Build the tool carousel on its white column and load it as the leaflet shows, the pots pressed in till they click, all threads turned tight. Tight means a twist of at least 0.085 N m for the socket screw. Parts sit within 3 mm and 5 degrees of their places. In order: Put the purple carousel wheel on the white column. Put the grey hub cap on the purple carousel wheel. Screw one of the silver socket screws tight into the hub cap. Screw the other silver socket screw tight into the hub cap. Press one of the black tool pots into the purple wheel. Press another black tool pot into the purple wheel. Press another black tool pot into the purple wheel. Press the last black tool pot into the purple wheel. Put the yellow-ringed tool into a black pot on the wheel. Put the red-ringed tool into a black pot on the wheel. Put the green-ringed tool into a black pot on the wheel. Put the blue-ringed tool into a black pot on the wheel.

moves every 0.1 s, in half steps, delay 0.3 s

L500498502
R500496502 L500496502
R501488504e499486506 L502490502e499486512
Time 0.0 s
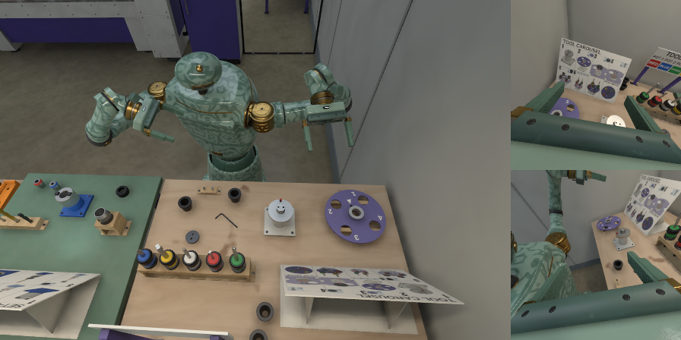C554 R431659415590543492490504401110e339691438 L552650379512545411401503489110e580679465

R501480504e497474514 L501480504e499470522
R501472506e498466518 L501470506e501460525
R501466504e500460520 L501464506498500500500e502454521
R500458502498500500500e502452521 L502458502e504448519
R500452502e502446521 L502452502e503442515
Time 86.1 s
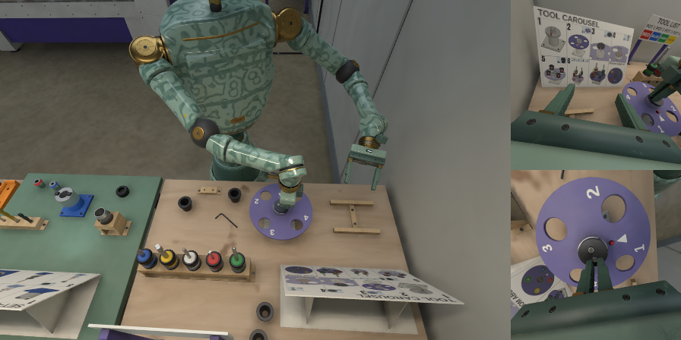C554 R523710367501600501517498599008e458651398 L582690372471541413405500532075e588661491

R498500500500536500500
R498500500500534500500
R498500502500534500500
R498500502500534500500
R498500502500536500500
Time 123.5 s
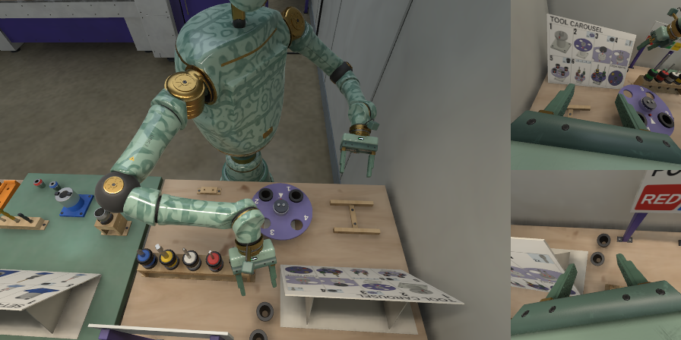C554 R499695290514583446403500475073e423627330 L578683379481541411402500520075e585669500

R495568456504506499500
R498564454504510501500
R502560453504512501500e551524492
R506556454506514501500
R510550455508518502500
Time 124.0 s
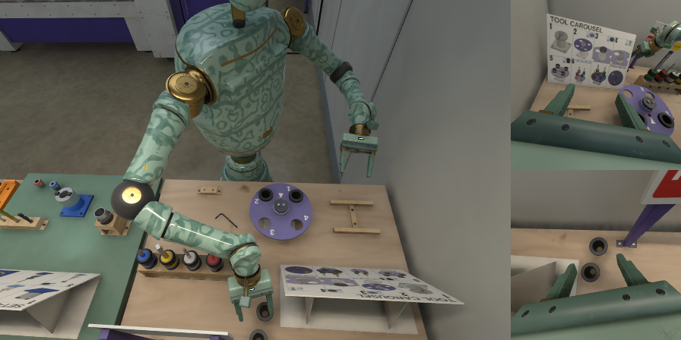C554 R497713279512584448402500478073e428632329 L578683379481541411402500520075e585669500

R508540465506514501500
R505526475504510499500
R503512488
R500502498500502500500
hold
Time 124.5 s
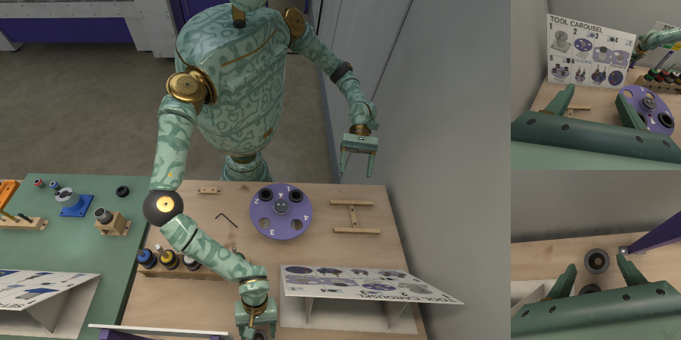C554 R499727268504588452400500491073e443640328 L578684379481541411402500520075e585669500

hold
R503508497
R502516492
R500520492
R500518492500500500486
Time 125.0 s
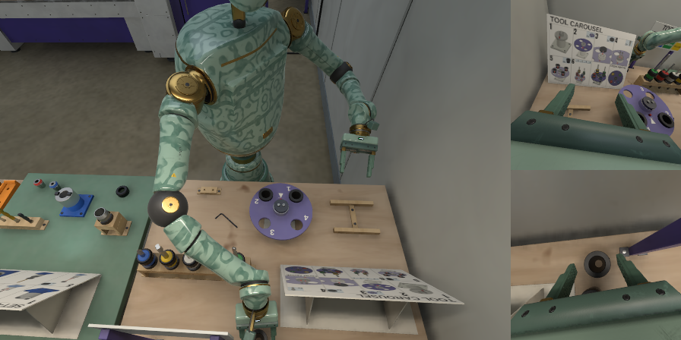C554 R499728267504588452400500493073e446641328 L578683379481541411402500520075e585669500

R501510496
R500504498
hold
hold
R500498502500500500460
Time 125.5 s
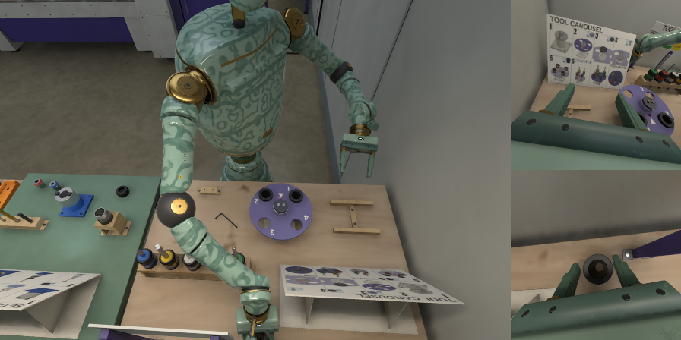C554 R499732264503588452400500493059e450645329 L578684379481541411402500520075e585669500

R500500500500500500460
R500500500500500500490
R500502502500500500490
R500502500500500500490
hold
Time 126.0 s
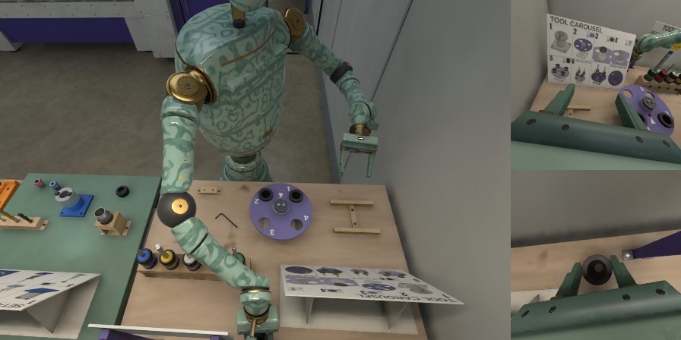C554 R499732265503588452400500493052e450645329 L578683379481541411402500520075e585669500

hold
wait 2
R498484502
R499464504500498500500
R496444518500490500500
R493432533502482498500
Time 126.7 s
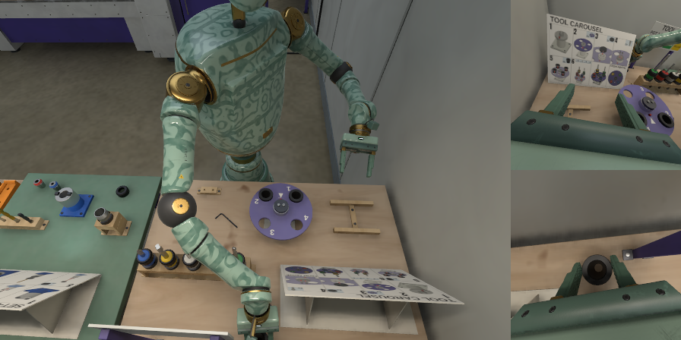C554 R499732265503588452400500493052e450645329 L578684379481541411402500520075e585669500

R491428541502478498500
R492428545502476500500
R496428548502476500500
R499430553504478501500
R507434561504484501500
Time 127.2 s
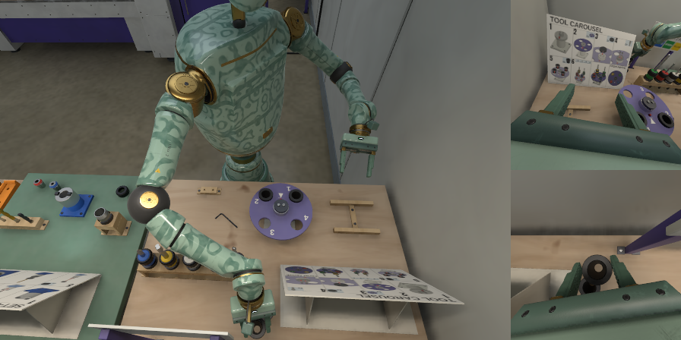C554 R498713273511588454403500477052e433633328 L578683379481541411402500520075e585669500

R517436571502488500500
R526442581
R533446587502496500500
R540458590e520488492
R547470594
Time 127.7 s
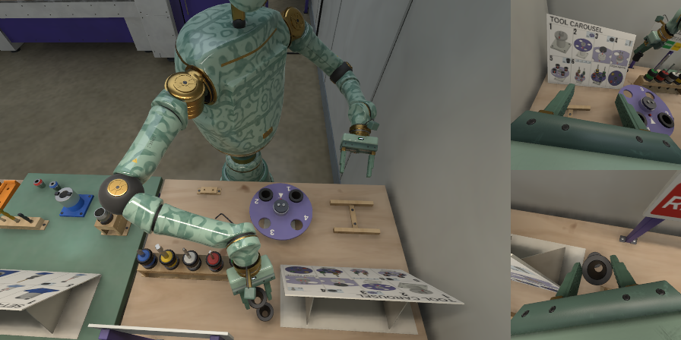C554 R500697289517589457407500463052e424627330 L578683379481541411402500520075e585669500

R551486595500498500500
R554504593
R556516592498498500500
R556522590
R556522590498498500500
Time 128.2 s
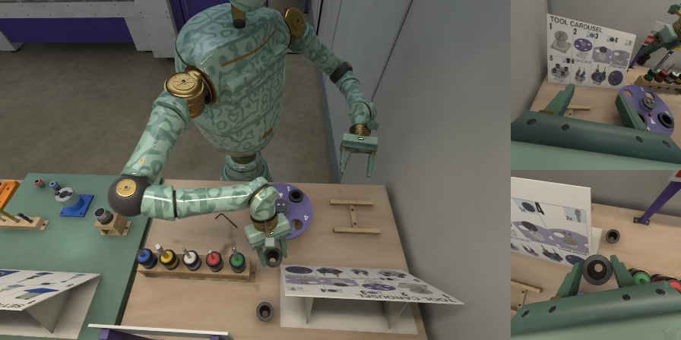C554 R512689314518589458408501462052e430626328 L578684379481541411402500520075e585669500

R557522588500496498500
R555526587500496498500
R549528578
R532530552498498500500
R513530523e528514510
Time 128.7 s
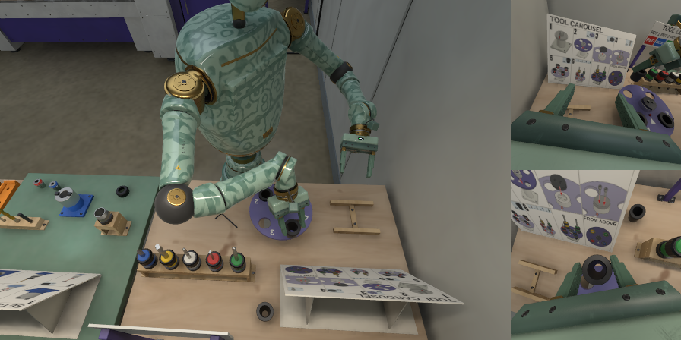C554 R528696339519588457408501460052e453632326 L578684379481541411402500520075e585669500

R503520507
hold
hold
hold
hold
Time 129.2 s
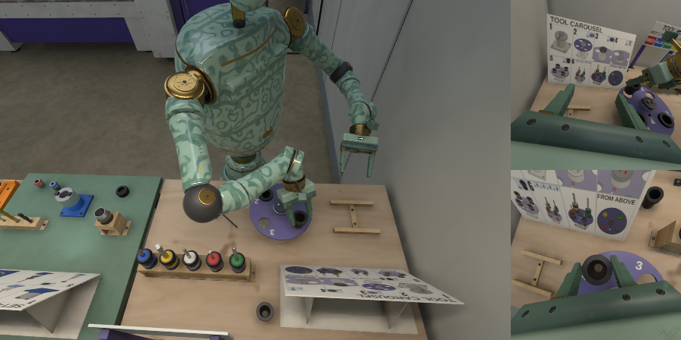C554 R534703349520588457409500459052e467638329 L578683379481541411402500520075e585669500

R497508503
R494518507
R495526505
R498532502
R500534500
R502534502
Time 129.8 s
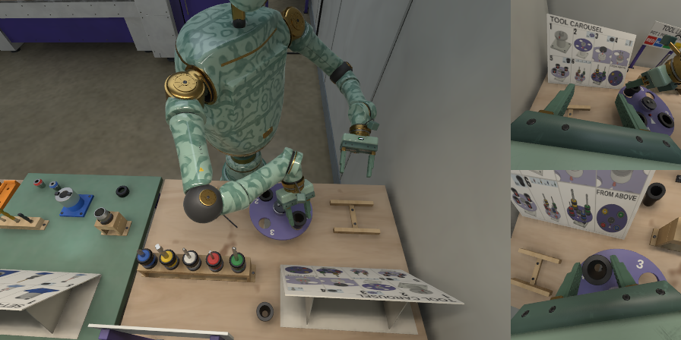C554 R534706349520588457409500459052e467640330 L578684379481541411402500520075e585669500

R500530502
R500526502
R500522500
R500524502
R500524502
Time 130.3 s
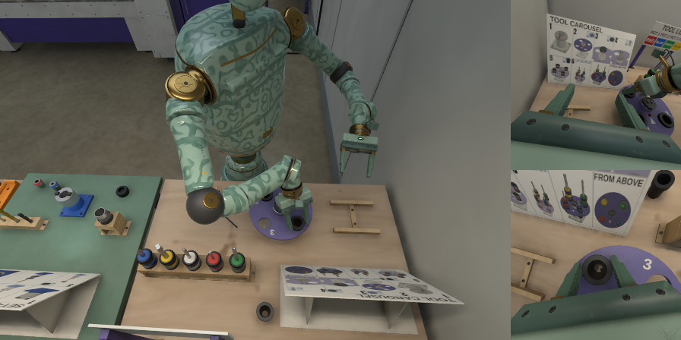C554 R534715349520588457409500459052e467644331 L578683379481541411402500520075e585669500

hold
R500512502
R500502502
R500500502
hold
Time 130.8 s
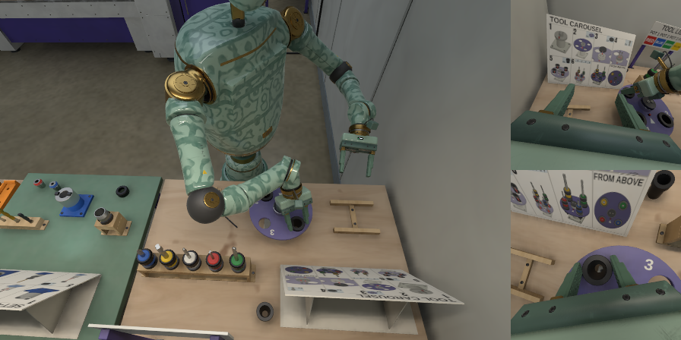C554 R534715349520587455409500459052e467645332 L577684379481541411402500520075e585669500

R502498502
hold
R502498502500500500518
hold
hold
hold
